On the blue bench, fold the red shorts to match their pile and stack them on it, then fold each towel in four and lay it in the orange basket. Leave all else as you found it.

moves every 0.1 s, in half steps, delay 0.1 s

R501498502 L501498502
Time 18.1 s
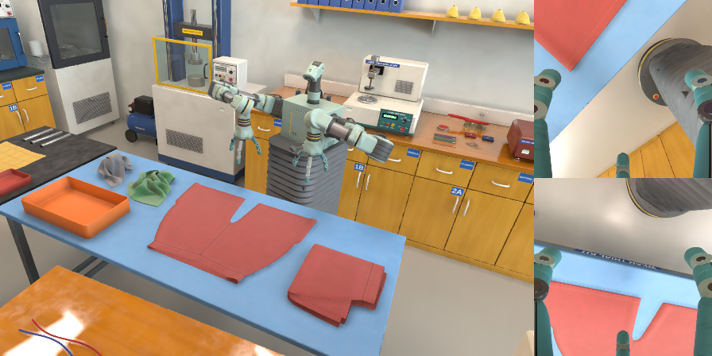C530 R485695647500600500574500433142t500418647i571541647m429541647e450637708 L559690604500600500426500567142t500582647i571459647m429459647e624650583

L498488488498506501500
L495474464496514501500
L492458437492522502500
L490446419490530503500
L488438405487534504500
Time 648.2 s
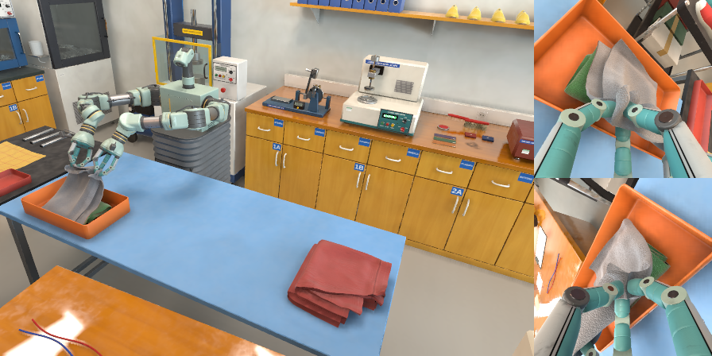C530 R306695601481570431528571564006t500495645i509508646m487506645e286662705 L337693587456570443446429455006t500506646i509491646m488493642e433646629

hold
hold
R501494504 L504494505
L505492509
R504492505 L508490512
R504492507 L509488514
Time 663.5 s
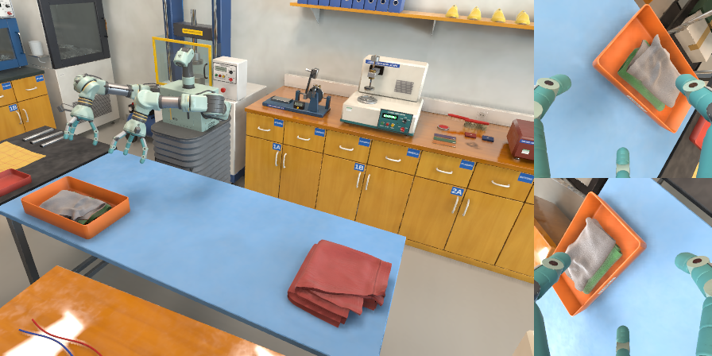C530 R300677630485586451520551583127t500429647i562536647m438536647e279642720 L366677598470586458444448435127t500572646i562464647m438464647e453630632

R504490549508498499500t500492500i507504500m493504500 L538490532507498496500t500508500i507496500m493496500
R504492545506498500500t500493500i506503500m494503500 L535492529506498498500t500506500i506497500m494497500
R502492533 L526494521
Rt500498500
L506496506
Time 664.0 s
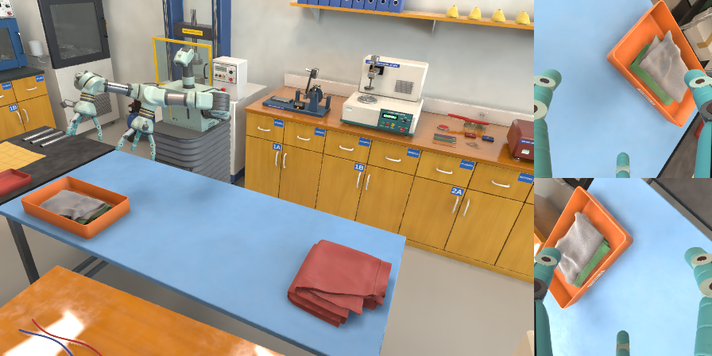C530 R301676638486588454519548586142t500418647i571541646m429541647e276640725 L372676603472588461444452433142t500582647i571459647m429459647e459628634

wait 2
R503498501
hold
R504498501 L500498500
hold
R502498499 L500498500
hold
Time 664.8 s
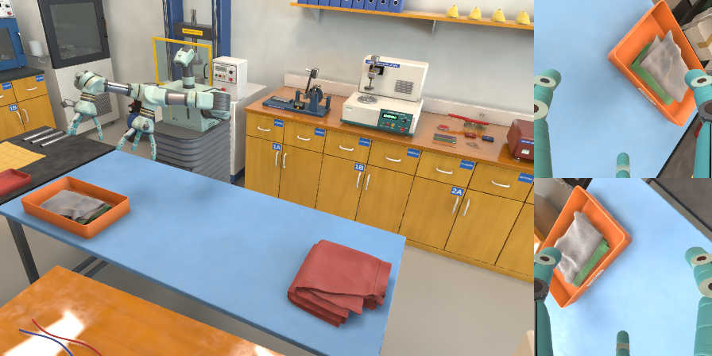C530 R301676639486588455519547586142t500418647i571541647m429541647e276640726 L373676603472588461444452432142t500582647i571459647m429459647e459628634

hold
hold
hold
hold
hold
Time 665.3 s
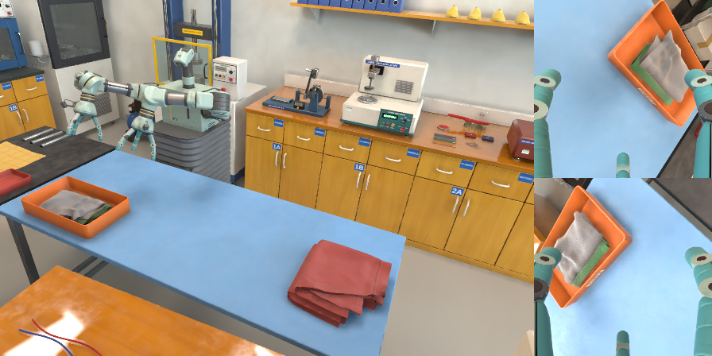C530 R301676638486588455519547586142t500418647i571541647m429541647e276640725 L372676603472588461444452432142t500582647i571459647m429459647e459628634

hold
hold
hold
hold
hold
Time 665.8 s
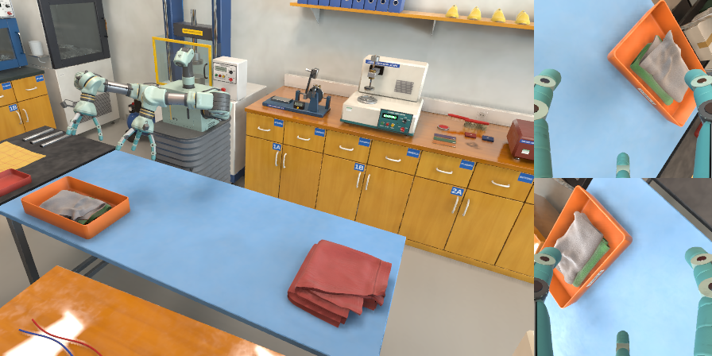C530 R301676638486588455519547586142t500418647i571541647m429541647e276640725 L372676603472588461444452432142t500582647i571459647m429459647e459628634

done
